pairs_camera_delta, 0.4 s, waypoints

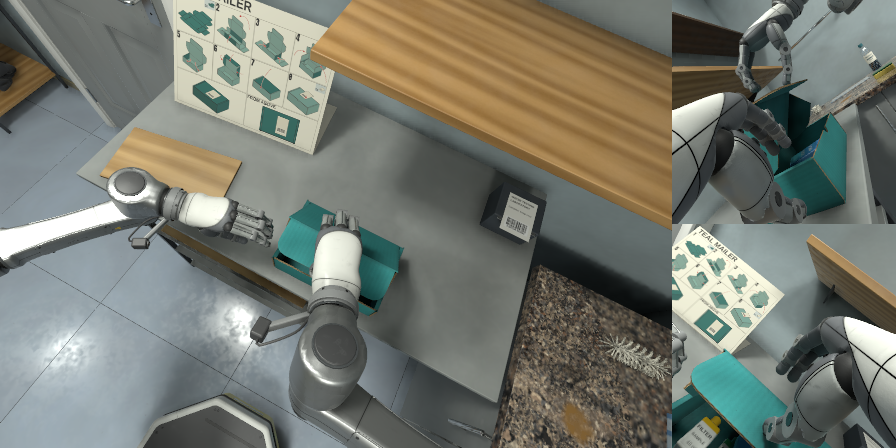R -13 39 556, -4 -3 100, 19 -98 -2, 50, tips 13 18 135, 24 84 135, 7 84 135, -11 84 131. L -175 33 667, 56 43 71, -81 10 58, 59, tips 12 -13 134, 25 -89 136, 7 -89 135, -12 -89 131. Base. Camera 738, 12 -39 -91

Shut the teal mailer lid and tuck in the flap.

R: position x=+1 y=+0 z=+1 rotation rx=+0.1 ry=-0.1 rz=+0.0 grip=+1 thumb thumb_x=+0 thumb_y=+0 thumb_z=-1 index index_x=+0 index_y=+0 index_z=+0 middle middle_x=+0 middle_y=+0 middle_z=+0 | L: position x=+11 y=+2 z=+18 rotation rx=-1.5 ry=+3.1 rz=+11.5 grip=+1 thumb thumb_x=+0 thumb_y=+0 thumb_z=+0 index index_x=+0 index_y=+0 index_z=+0 middle middle_x=+0 middle_y=+0 middle_z=+0 ring ring_x=+0 ring_y=+1 ring_z=+0 | base forward=+0 left=+0 turn_left=+0.0
